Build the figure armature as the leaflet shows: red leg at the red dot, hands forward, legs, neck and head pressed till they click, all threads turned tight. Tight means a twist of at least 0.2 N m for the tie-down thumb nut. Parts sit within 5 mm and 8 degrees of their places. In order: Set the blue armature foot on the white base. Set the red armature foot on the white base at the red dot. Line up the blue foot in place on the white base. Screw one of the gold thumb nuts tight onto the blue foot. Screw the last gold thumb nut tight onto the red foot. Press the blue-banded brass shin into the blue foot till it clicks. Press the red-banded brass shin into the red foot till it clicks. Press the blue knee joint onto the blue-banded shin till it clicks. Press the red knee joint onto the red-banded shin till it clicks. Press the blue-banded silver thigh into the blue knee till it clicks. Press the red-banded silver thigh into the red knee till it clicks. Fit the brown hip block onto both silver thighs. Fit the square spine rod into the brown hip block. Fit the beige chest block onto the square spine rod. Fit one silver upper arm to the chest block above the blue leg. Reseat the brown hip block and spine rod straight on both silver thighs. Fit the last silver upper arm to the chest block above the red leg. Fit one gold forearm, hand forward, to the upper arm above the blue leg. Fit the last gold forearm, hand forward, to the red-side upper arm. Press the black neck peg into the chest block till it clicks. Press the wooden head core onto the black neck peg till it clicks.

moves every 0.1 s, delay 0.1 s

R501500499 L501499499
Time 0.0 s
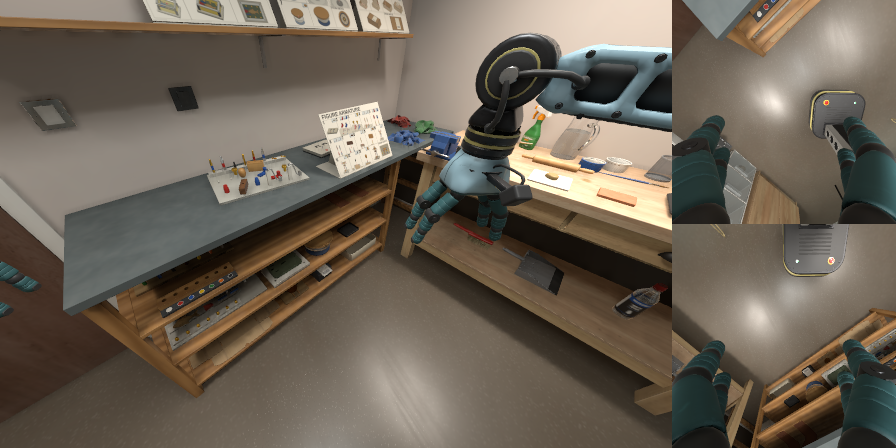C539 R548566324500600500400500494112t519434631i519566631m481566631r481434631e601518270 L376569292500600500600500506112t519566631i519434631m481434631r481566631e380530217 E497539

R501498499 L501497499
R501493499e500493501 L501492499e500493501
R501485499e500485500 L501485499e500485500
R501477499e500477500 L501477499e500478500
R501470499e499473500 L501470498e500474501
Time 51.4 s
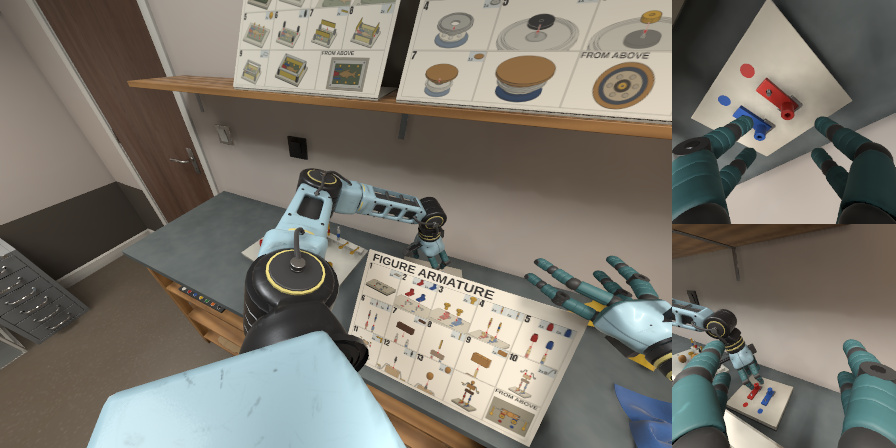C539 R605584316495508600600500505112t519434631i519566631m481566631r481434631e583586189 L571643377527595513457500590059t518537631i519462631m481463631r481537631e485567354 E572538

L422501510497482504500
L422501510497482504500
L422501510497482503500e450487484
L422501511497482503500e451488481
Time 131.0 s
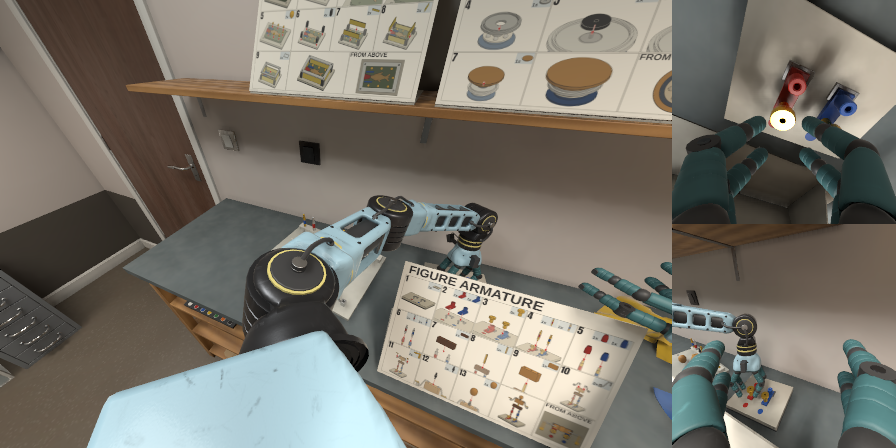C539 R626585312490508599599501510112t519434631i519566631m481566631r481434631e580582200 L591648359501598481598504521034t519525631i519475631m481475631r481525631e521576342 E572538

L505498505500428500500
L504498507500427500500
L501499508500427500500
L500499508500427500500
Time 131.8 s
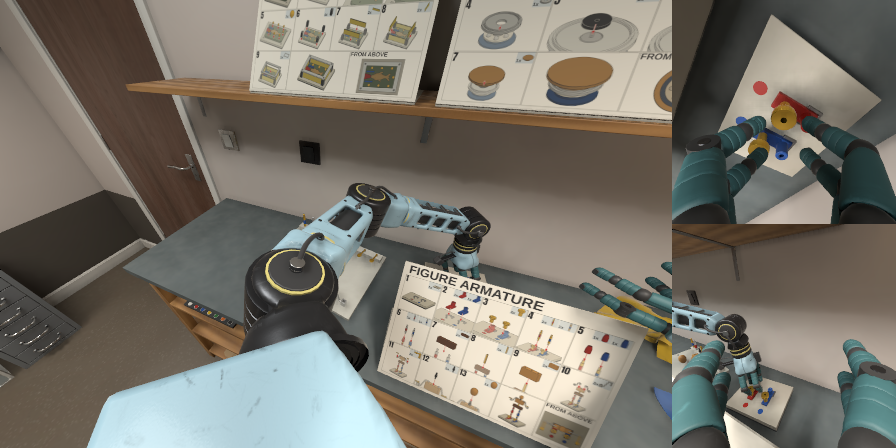C539 R626584312490508599599501510112t519434631i519566631m481566631r481434631e580582200 L594648365518598503464504593034t519525631i519475631m481475631r481525631e512572348 E572538

L493505504500436500500
L493505502501446500500
L495504500501465500500
hold
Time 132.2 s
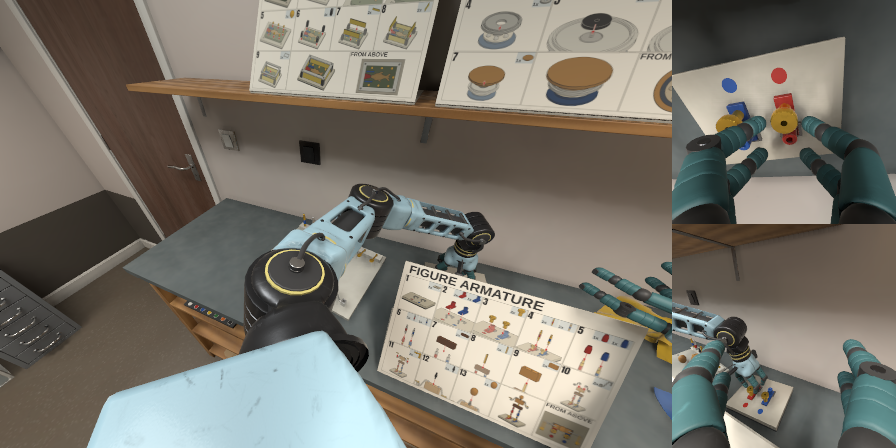C539 R626584312490508599599501510112t519434631i519566631m481566631r481434631e580582200 L592650368511598515409504541034t519525631i519475631m481475631r481525631e513573347 E572538

hold
hold
hold
Lt500495500i500504500m500505500r500495500
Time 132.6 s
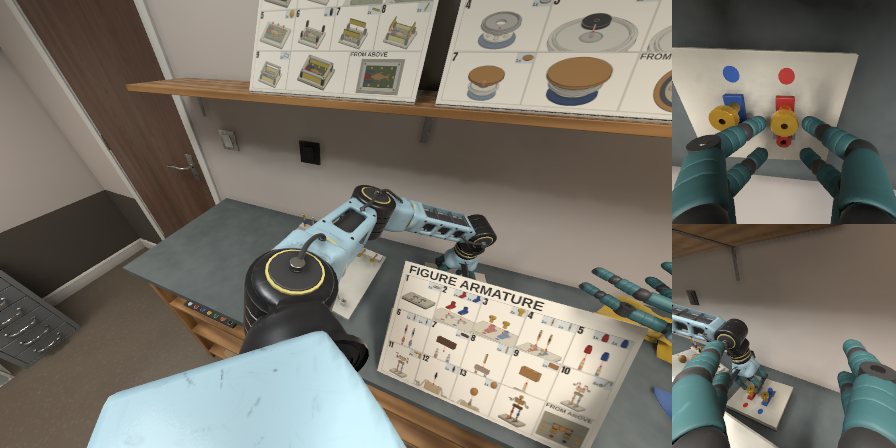C539 R626584312490508599599501510112t519434631i519566631m481566631r481434631e580582200 L591651368508598517404504527034t519525631i519475631m481475631r481525631e514573346 E572538

hold
Li500504500
Lt500495500i500504500m500505500r500495500
Lt500501500i500504500m500504500r500495500
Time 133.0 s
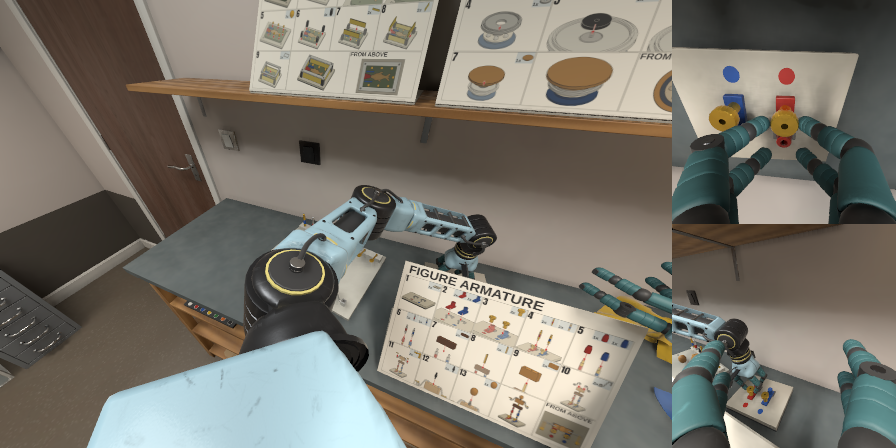C539 R626584312490508599599501510112t519434631i519566631m481566631r481434631e580582200 L591651368508598517404504527026t519521631i519479631m481480631r481520631e514573346 E572538

L499499499500501500500t500501500i500504500m500504500r500495500
Li500499500m500504500r500495500
Li500499500m500504500r500495500
Lm500504500r500495500
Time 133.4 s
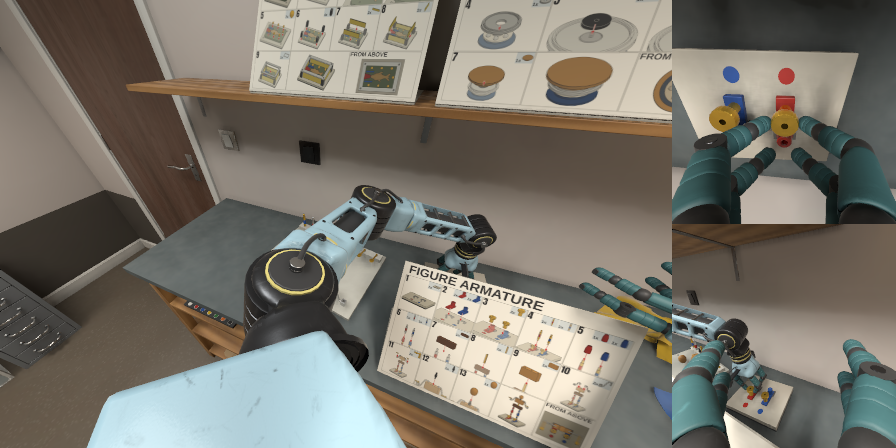C538 R626584312490508599599501510112t519434631i519566631m481566631r481434631e580582200 L591651368508598517404504528025t519521631i519480631m481484631r481515631e514573346 E572538

L499498498500501500500m500504500r500495500
Lm500504500r500495500
Lm500504500r500495500
Lm500504500r500495500
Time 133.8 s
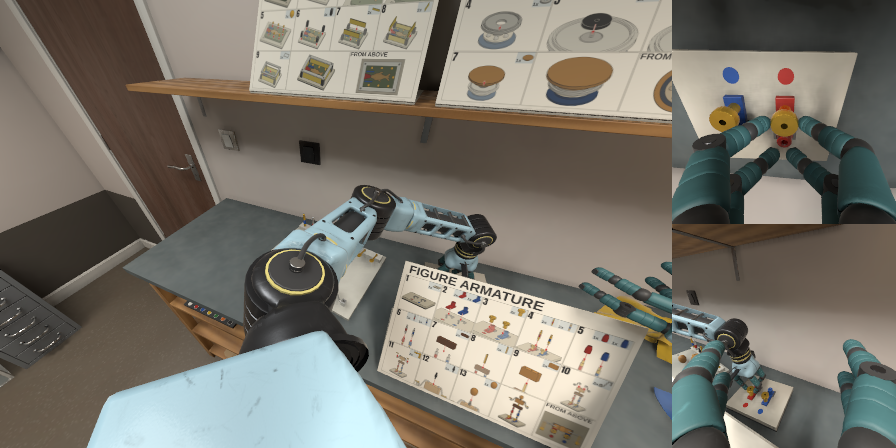C539 R626584312490508599599501510112t519434631i519566631m481566631r481434631e580582200 L591651368509598516404503529026t519521631i519479631m481489631r481509631e514573346 E572538

L499499499500501499500m500504500r500495500
Lm500504500r500497500
L499499499500503500500t500495498i500508498m500506497r500494497
L501499498500512500500t500485495i500522492m500519490r500481489
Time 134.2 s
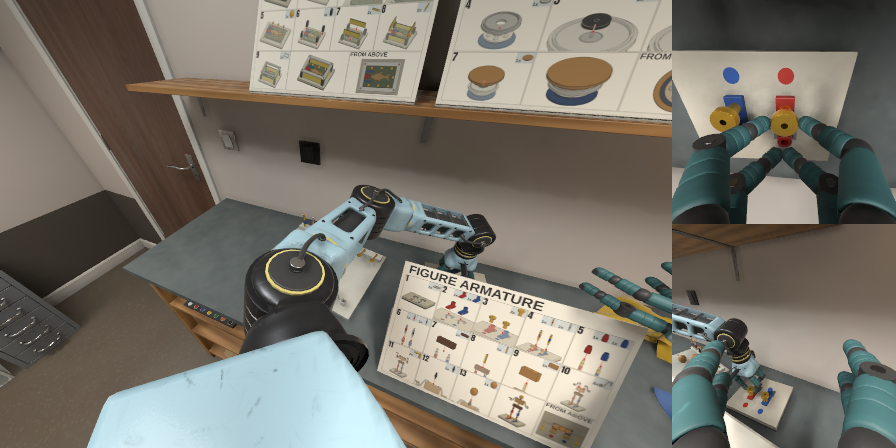C539 R626584312490508599599501510112t519434631i519566631m481566631r481434631e580582200 L591651368509598516405504530026t519521631i519479631m481492631r481506631e514573347 E572538

L503499497500524500500t500477490i500533483m500530479r500470478e501498500
L504499495500542500500t500477490i500534481m500532478r500468477
L505499494500557500500m500531478r500469477
L505498492500567500500
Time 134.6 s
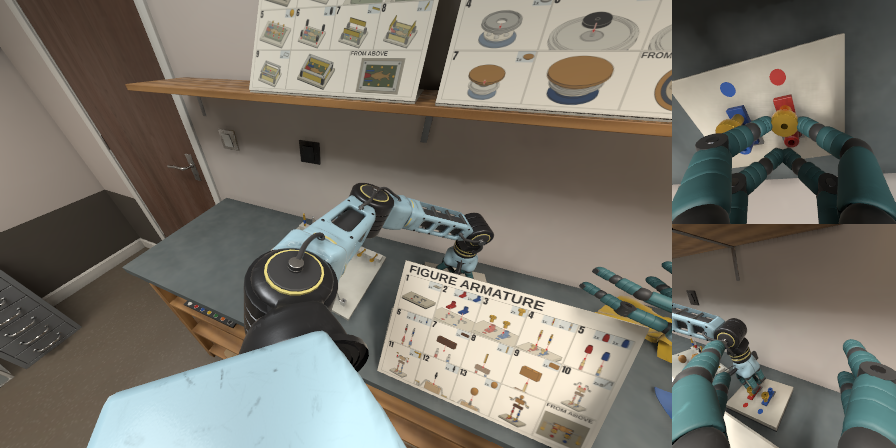C539 R626584312490508599599501510112t519434631i519566631m481566631r481434631e580582200 L593650367514598512419504559019t519518630i519482631m481494630r481504630e513572347 E572538

L504498491500570499500
L502498490500571499500
L501498489500572499500
L499499489500572499500
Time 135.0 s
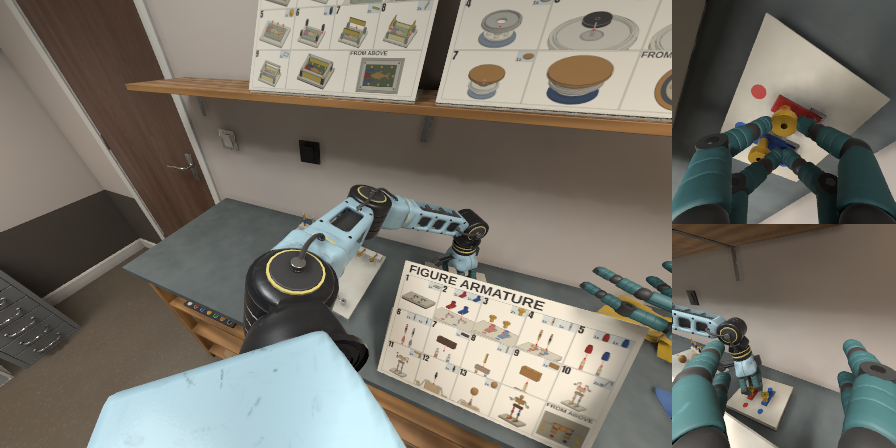C539 R626584312490508599599501510112t519434631i519566631m481566631r481434631e580582200 L595650364519598498489504599019t519518630i519482631m481494630r481504630e512573347 E572538

L497499489500572499500
L495498490500572499500
L493498491500572500500
L492498493500572500500
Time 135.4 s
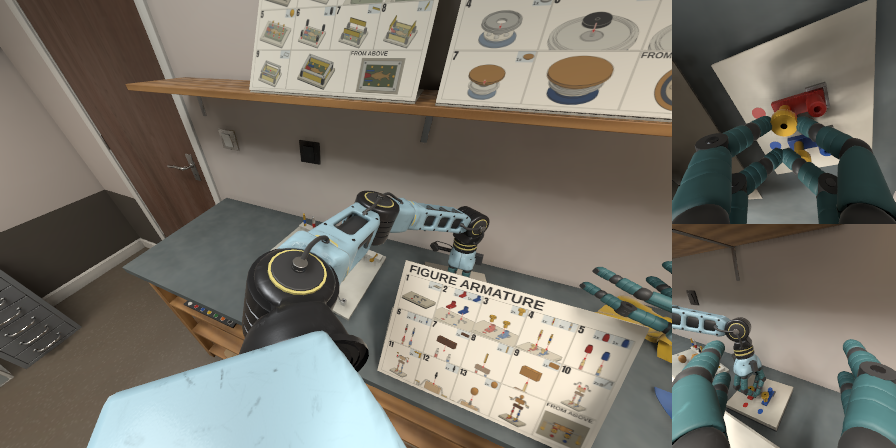C538 R626584312490508599599501510112t519434631i519566631m481566631r481434631e580582200 L594650361511598484567504574019t519518630i519482631m481494630r481504630e516575345 E572538

L491498494500572500500
L491498496500572499500
L490498498500572499500
L490498501500572499500
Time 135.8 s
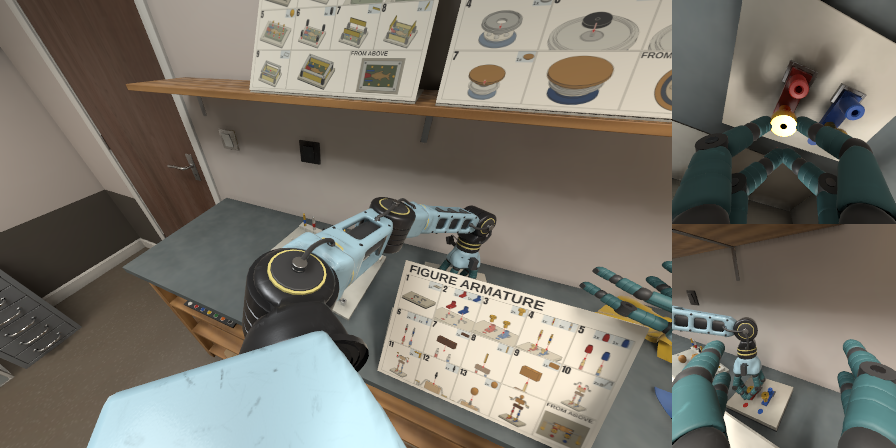C538 R626584312490508599599501510112t519434631i519566631m481566631r481434631e580582200 L590650359496598481600504498019t519517630i519482631m481494630r481504630e523576340 E572538

L491498502500572500500i500535480
L492499504501572500500
L493499505501572500500
L495498507501572499500
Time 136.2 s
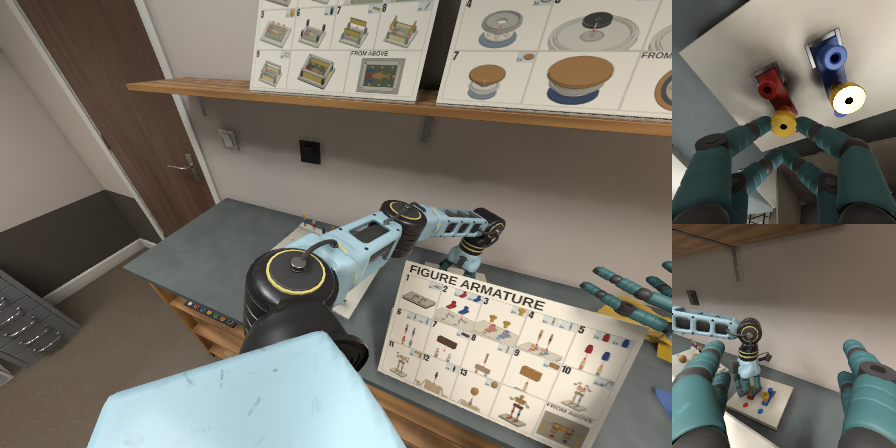C538 R626584312490508599599501510112t519434631i519566631m481566631r481434631e580582200 L587651361483598490565503424019t519517630i519482631m481494630r481504630e528576337 E572538

L497498508500572499500
L499498508500572500500e494492506
L501498508500572500500
L503499507500572500500
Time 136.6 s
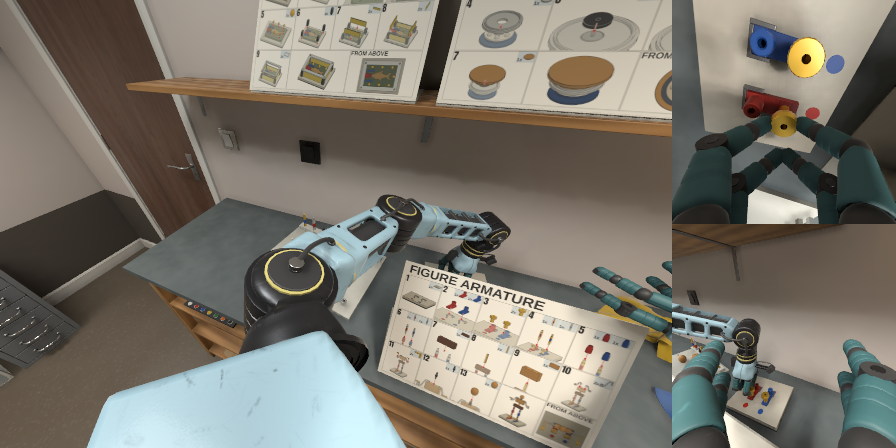C539 R626584312490508599599500510112t519434631i519566631m481566631r481434631e581582200 L586651364482598506486503401019t519518630i519482631m481494630r481504630e526575339 E572538

L504499507500570499500
L505499505500564499500
L505498503500553499500
L504498501500535500500
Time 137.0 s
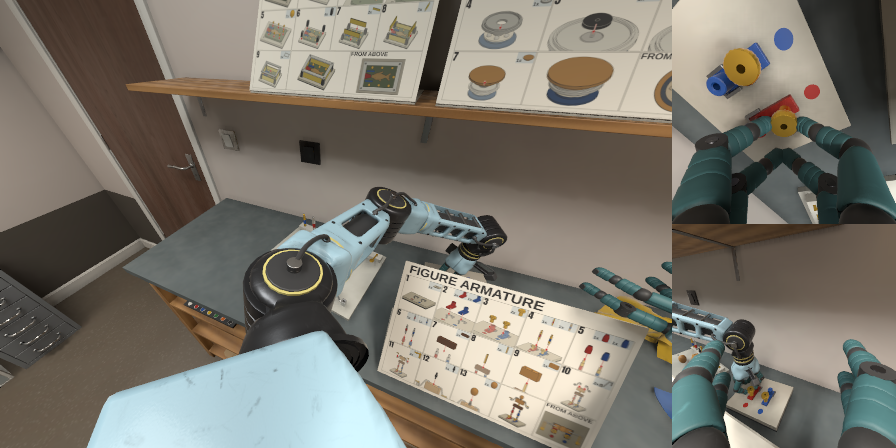C539 R626584312490508599599501510112t519434631i519566631m481566631r481434631e580582200 L588651367492598517419503441019t519518630i519482631m481494630r481504630e521573343 E572538

hold
hold
hold
hold
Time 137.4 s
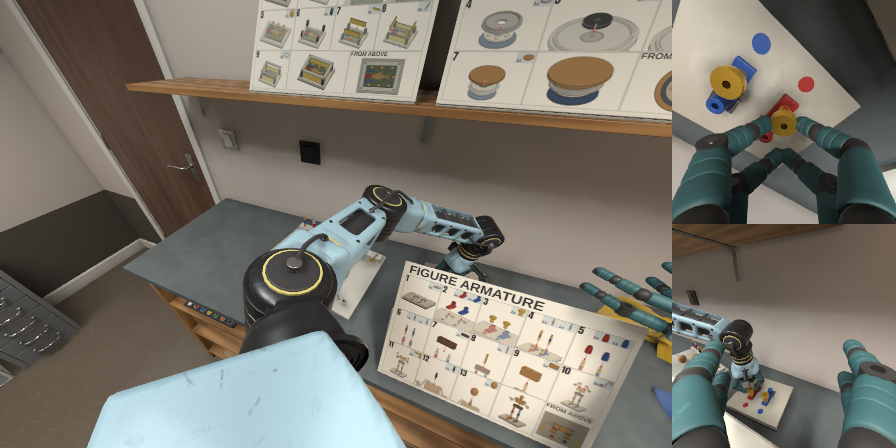C539 R626584312490508599599501510112t519434631i519566631m481566631r481434631e580582200 L589651367496598518408503461019t519518630i519482631m481494630r481504630e519572344 E572538

Lt500484493i500527486m500524485r500476484
Lt500494498i500510497m500509496r500491496
Lt500501500i500499500m500499500r500501500
Lt500503500i500497500m500497500r500503500
Lt500504500i500495500m500495500r500505500
Lt500509500i500491500m500485500r500518500
Li500493500
Lt500503500i500498500m500488500r500515500
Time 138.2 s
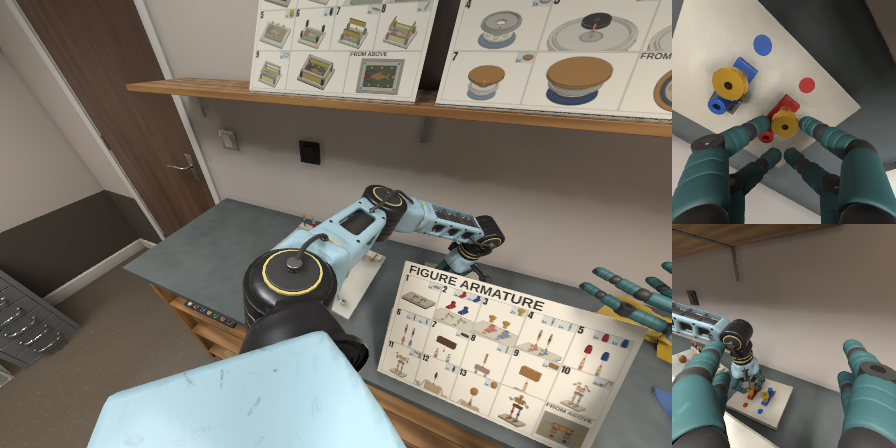C538 R626584312490508599599501510112t519434631i519566631m481566631r481434631e580582200 L589651367496598518408503461030t519524630i519477631m481488630r481510631e519572344 E572538

L498498499500498500500t500498500m500493500
L497496498500487500500
L496493497501473500500t500497500
L495492494501455500500t500499500
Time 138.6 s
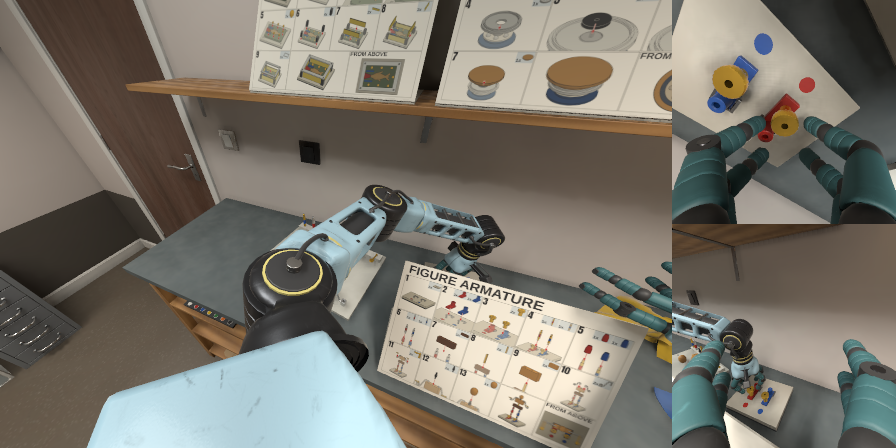C539 R626584312490508599599501510112t519434631i519566631m481566631r481434631e580582200 L588650367495598518410503457035t519526630i519475631m481476631r481524631e519572344 E572538

L494493492501441500500t500499500
L494495490500433500500t500500501
L495497490500430500500
L497498489500429500500
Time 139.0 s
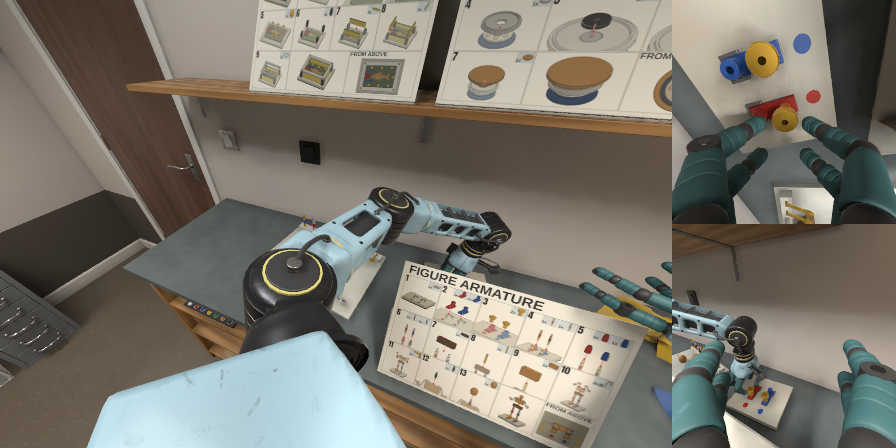C538 R626584312490508599599501510112t519434631i519566631m481566631r481434631e580582200 L587648365486598512452503413033t519525630i519475631m481475631r481525631e522572342 E572538

L499499489501429501500
L501499489501429501500
L503499490501429501500
L504499491501429500500
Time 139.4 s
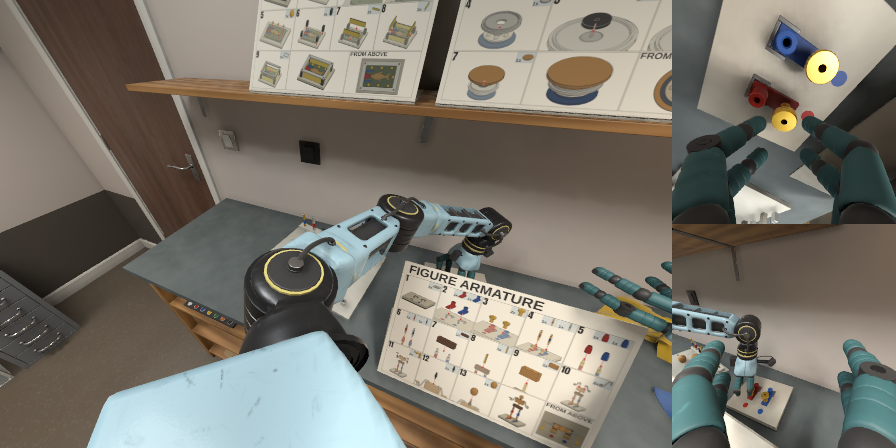C539 R626584312490508599599501510112t519434631i519566631m481566631r481434631e580582200 L587648362481598497533503406034t519525631i519475631m481475631r481525631e527574338 E572538

L506499492500429500500
L506499495500429500500
L507498496500428500500
L507498498500428500500
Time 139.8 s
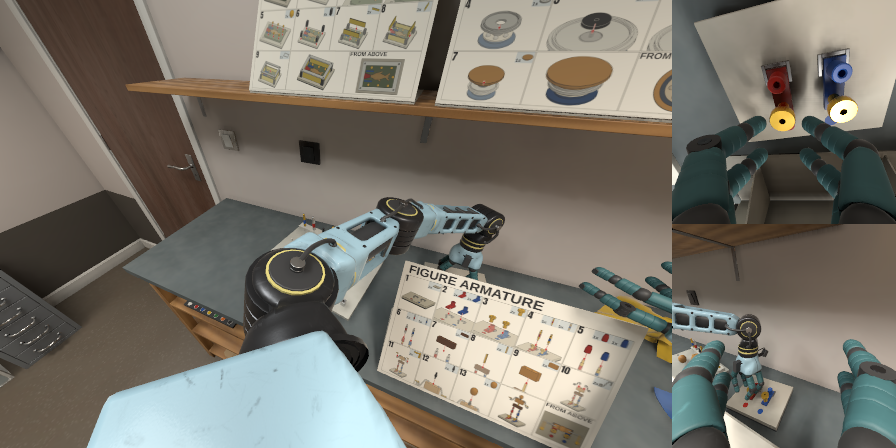C538 R626584312490508599599501510112t519434631i519566631m481566631r481434631e580582200 L589648360490598484593503463034t519525631i519475631m481475631r481525631e526575338 E572538

L508499500500428500500
L507499502500429500500e485496512
L507498504500429500500
L505498505500429500500
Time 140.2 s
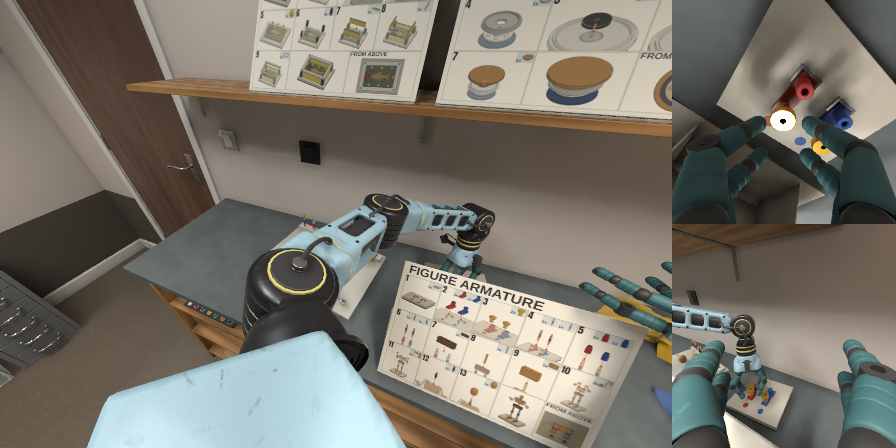C539 R626584312490508599599501510112t519434631i519566631m481566631r481434631e580582200 L593648360505598482589504545034t519525631i519475631m481475631r481525631e520575343 E572538

L503499506500428500500
L501499507500428500500
L499499508500428500500
L498498508500429500500
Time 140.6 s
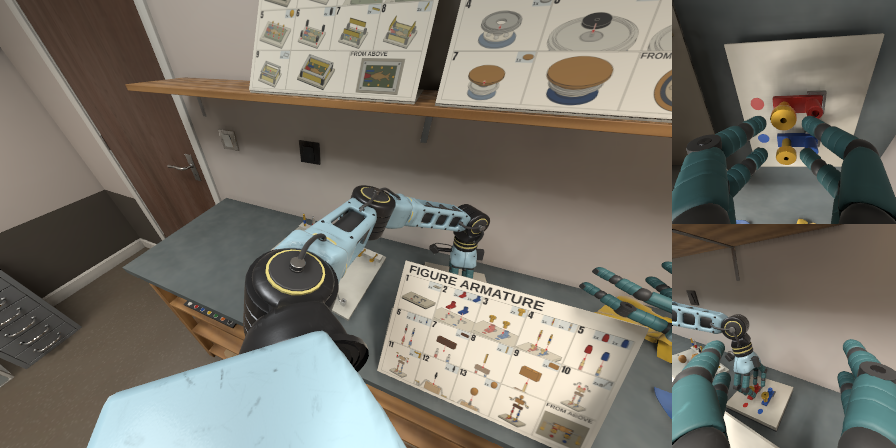C539 R626584312490508599599501510112t519434631i519566631m481566631r481434631e580582200 L595648363517598492525503597034t519525631i519475631m481475631r481525631e514573347 E572538

L496499507500429500500
L494501506500428500500
L493504505500429500500
L493505503501437500500
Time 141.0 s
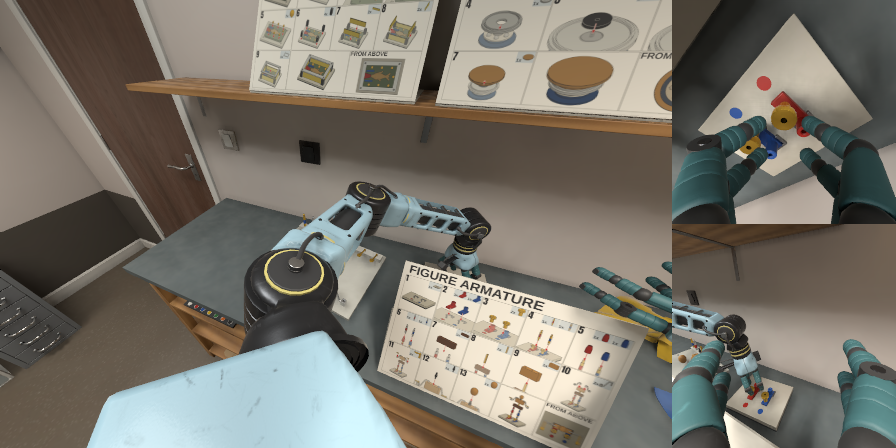C539 R626584312490508599599501510112t519434631i519566631m481566631r481434631e580582200 L594648366517598507444504583034t519525631i519475631m481475631r481525631e512572348 E572538

L494505502501447500500
L495503501501466500500
hold
L498500499500494500500
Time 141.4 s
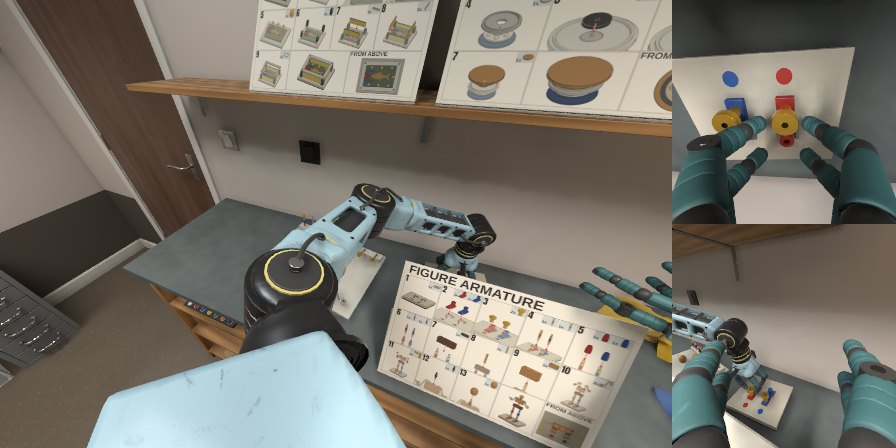C539 R626584312490508599599501510112t519434631i519566631m481566631r481434631e580582200 L592650368509598516405504531034t519525631i519475631m481475631r481525631e514573347 E572538

hold
hold
hold
Lt500495500i500505500m500504500r500496500
hold
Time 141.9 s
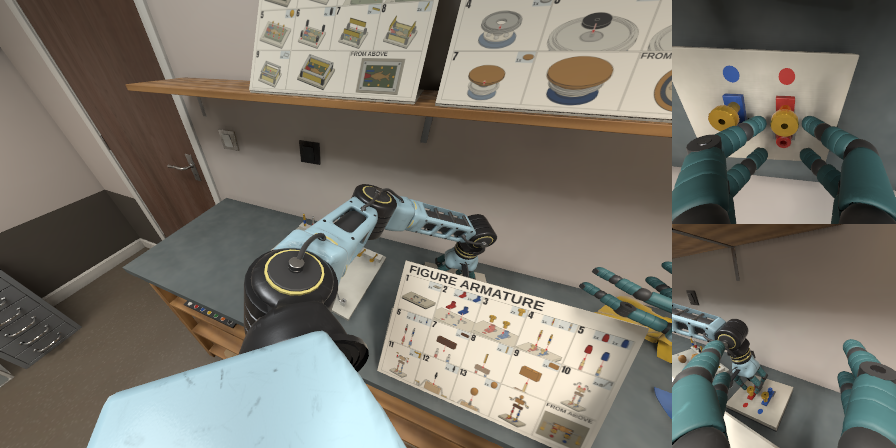C539 R626584312490508599599501510112t519434631i519566631m481566631r481434631e580582200 L591651368508598517404503526034t519525631i519475631m481475631r481525631e514573346 E572538

L499499498500501499500t500495500
Lt500495499i500505500m500504500r500496500
L499499499500501500500t500500499i500504500m500504500r500496500
Li500499500
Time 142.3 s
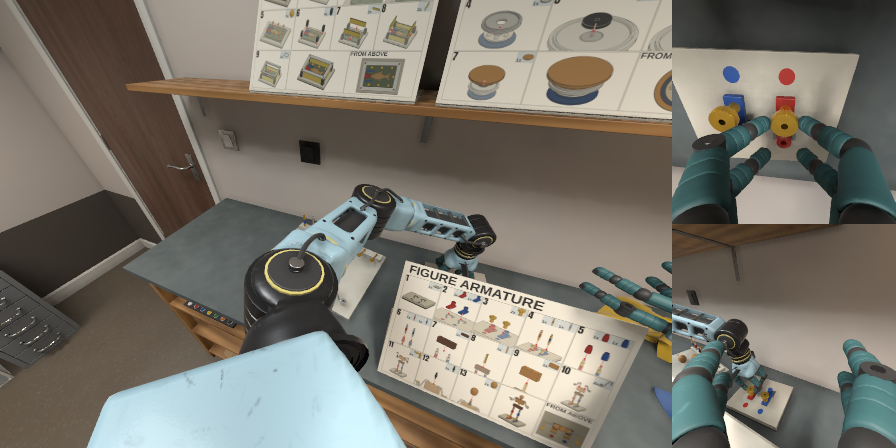C539 R626584312490508599599501510112t519434631i519566631m481566631r481434631e580582200 L591651368509598517404504527025t519521631i519480631m481479631r481521631e514573347 E572538

L499499498500501500500i500499500m500504501r500496501
Lm500504501r500496501
Lt500501501
L499498499m500505500r500495500
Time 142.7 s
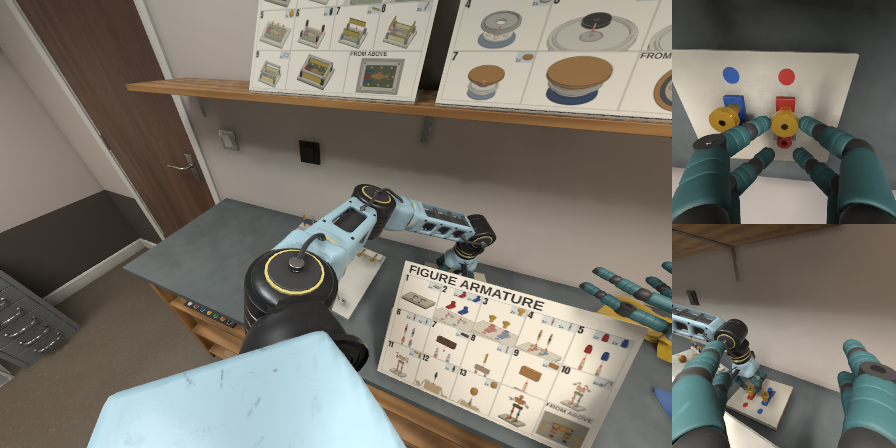C539 R626584312490508599599501510112t519434631i519566631m481566631r481434631e580582200 L591651368509598516404504528026t519522631i519479631m481483631r481517631e514573347 E572538

L499498499501501500500m500506500r500494500
Lm500506500r500494500
Lm500506500r500494500
L499499499500501500500m500506500r500494500
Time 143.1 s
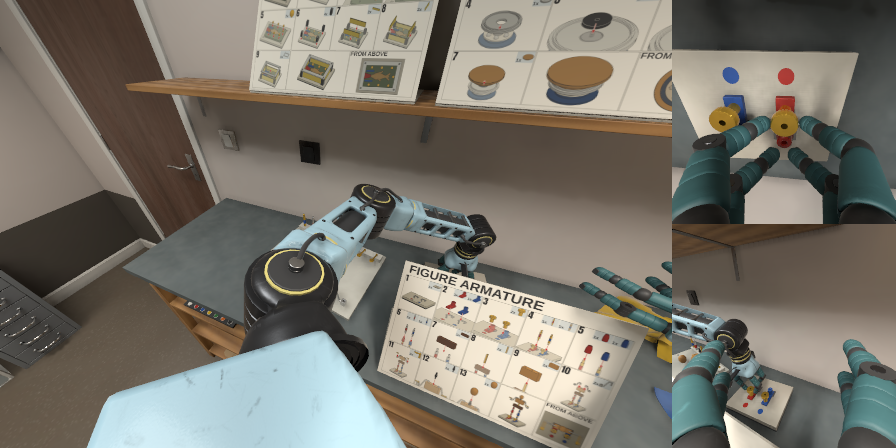C539 R626584312490508599599501510112t519434631i519566631m481566631r481434631e580582200 L591651368509598517404504529027t519523632i519479631m481489631r481511631e514573347 E572538

Lt500498499i500502499m500502499r500498499
L500499498500502500500t500488496i500516495m500513493r500486493
L501499498500511500500t500479492i500529487m500525484r500475484
L502499497500524500500t500475489i500536481m500532477r500468477
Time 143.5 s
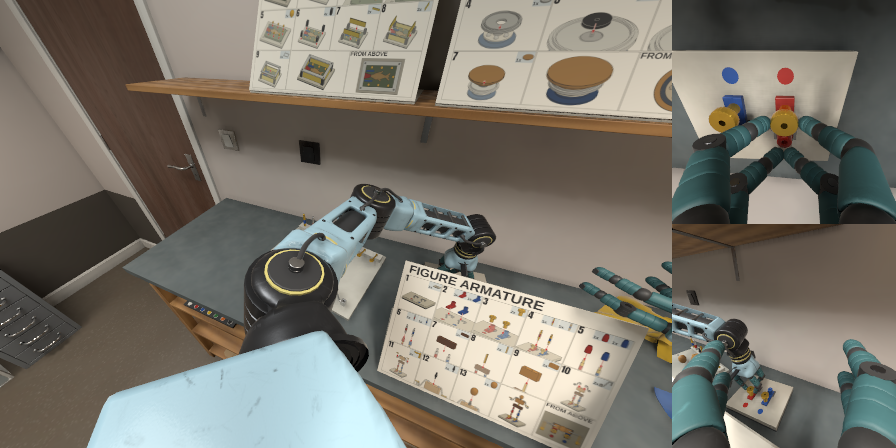C539 R626584312490508599599501510112t519434631i519566631m481566631r481434631e580582200 L592651368509598517405504530024t519520631i519480631m481493631r481507631e514573347 E572538

L504499495500542500500i500534481
L505499493500557500500
L505498491499567500500t500478490
L504498489499570500500
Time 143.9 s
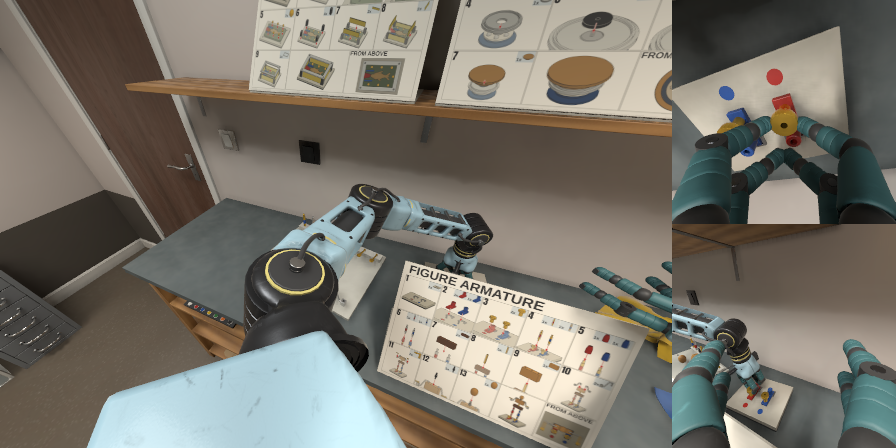C539 R626584312490508599599501510112t519434631i519566631m481566631r481434631e580582200 L593651367515598512425504566020t519518630i519482631m481495630r481505630e512573347 E572538

L502498489499571499500e507502497
L500498488500572499500
L498498489500572499500
L496498489500571499500
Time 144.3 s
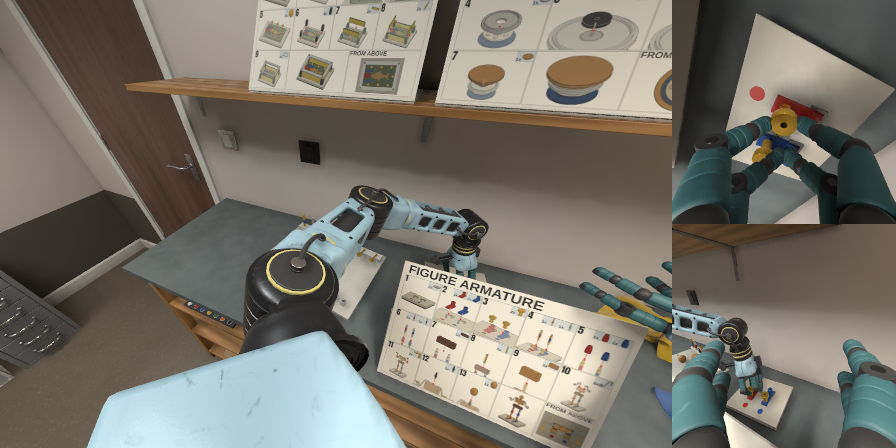C539 R626584312490508599599501510112t519434631i519566631m481566631r481434631e580582200 L595651363518598496498504600020t519518630i519482631m481495630r481505630e513574347 E572538

L494498490500571499500
L492498492500571500500
L491498493500572500500
L490498495500571500500
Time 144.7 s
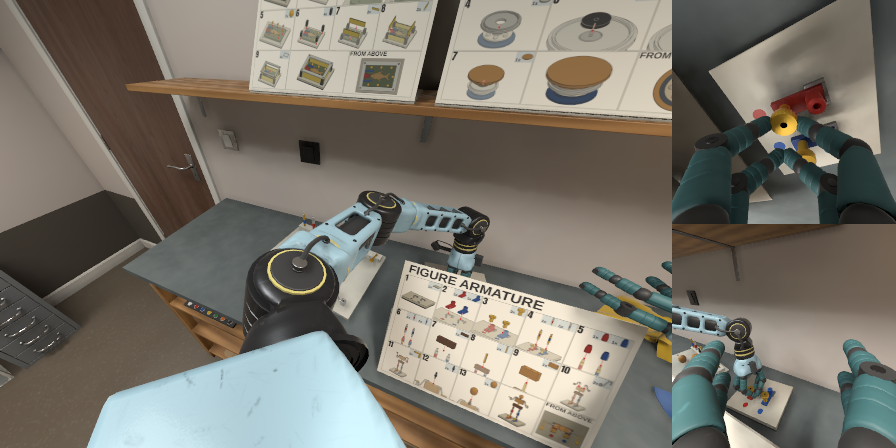C538 R626584312490508599599501510112t519434631i519566631m481566631r481434631e580582200 L593651360510598484574504567020t519518630i519482631m481495630r481505630e518575344 E572538

L490498497500571499500
L490498499500571499500
L490498502500572500500
L491498503501572500500
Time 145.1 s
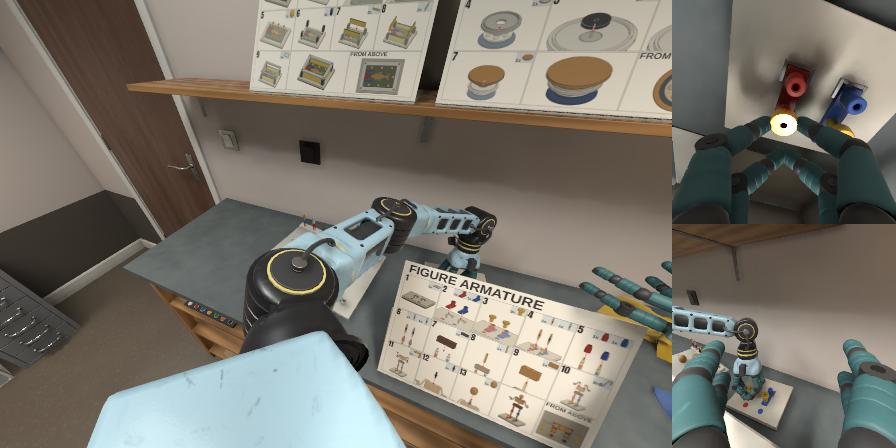C538 R626584313490508599599501510112t519434631i519566631m481566631r481434631e580582201 L590651359495598481599503490020t519518630i519482631m481495630r481505630e525576340 E572538

L492498505501571500500
L494498506500571499500
L496498508500571499500
L497498508500572499500
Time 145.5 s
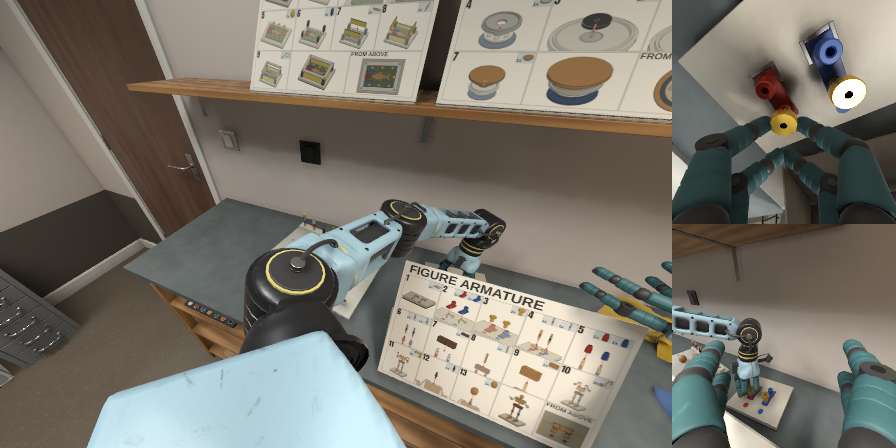C538 R626584313490508599599500510112t519434631i519566631m481566631r481434631e580582201 L587651361483598491559503419020t519518630i519482631m481495630r481505630e528576337 E572538

L500498509501572499500i500535480
L502499508501572500500
L504499508500571500500
L505498507500570500500
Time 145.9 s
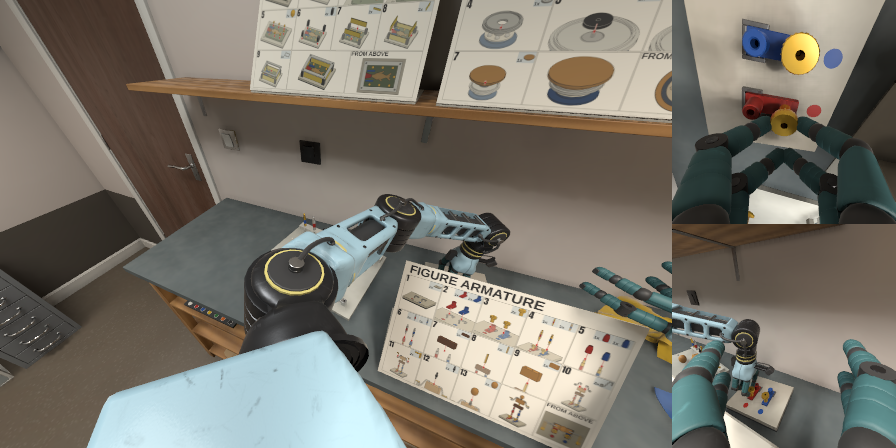C538 R627584312490508599599500510112t519434631i519566631m481566631r481434631e581582201 L586651364482598507478503403020t519518630i519482631m481495630r481505630e525574340 E572538

L506498505500563499500
L506498502500553499500
L504498500500534499500
hold
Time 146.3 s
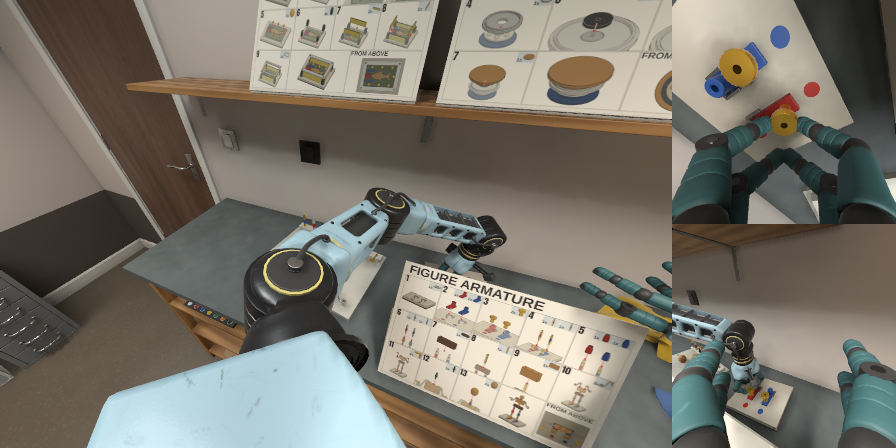C539 R626584312490508599599501510112t519434631i519566631m481566631r481434631e580582200 L588651367492598517417503444020t519518630i519482631m481495630r481505630e520573343 E572538

L501498497500506500500
hold
hold
hold
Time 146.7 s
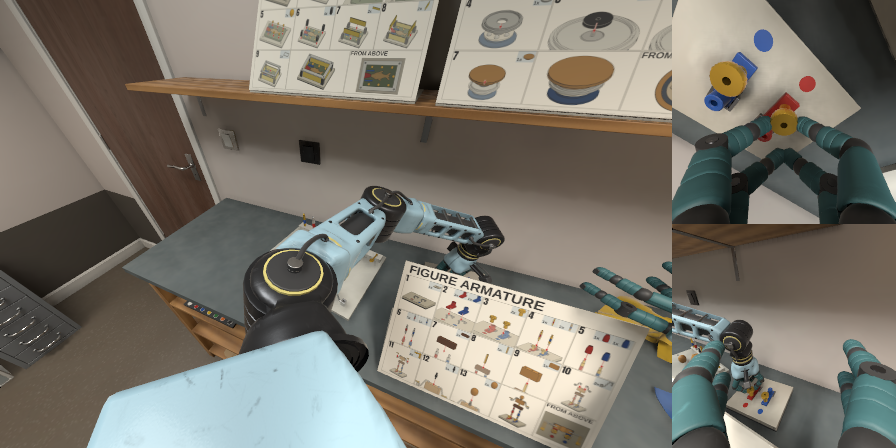C539 R626584312490508599599501510112t519434631i519566631m481566631r481434631e580582200 L588651367495598519409503458020t519518630i519482631m481495630r481505630e519573344 E572538

Lt500489496i500519492m500517491r500483491
Lt500501500i500501500m500499500r500499500
Lt500502500i500498500m500498500r500502500
Lt500504500i500496500m500496500r500504500
Lt500508500i500492500m500487500r500514500
Lt500509500i500491499m500484500r500516500
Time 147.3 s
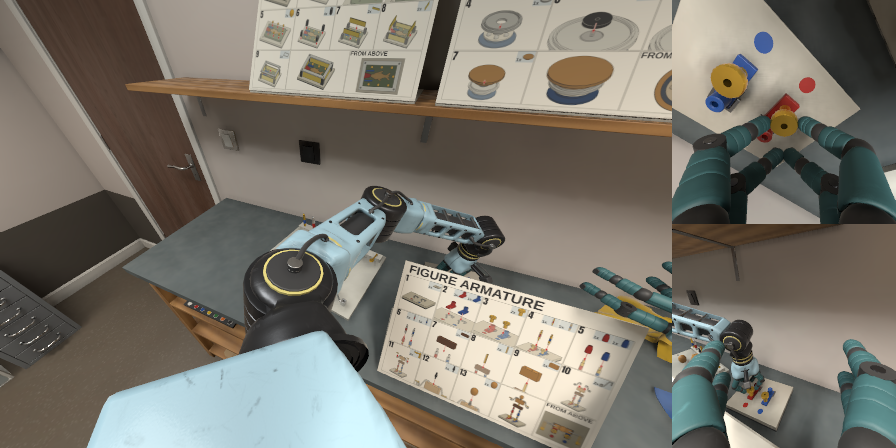C539 R626584312490508599599501510112t519434631i519566631m481566631r481434631e580582200 L588651367495598518409503458026t519521630i519479631m481492630r481507630e519573344 E572538

L499499499t500505501i500496500m500486501r500515501
Lt500498500i500501500
L498497498500493500500m500496500
L497494497500481500500t500497500r500502500
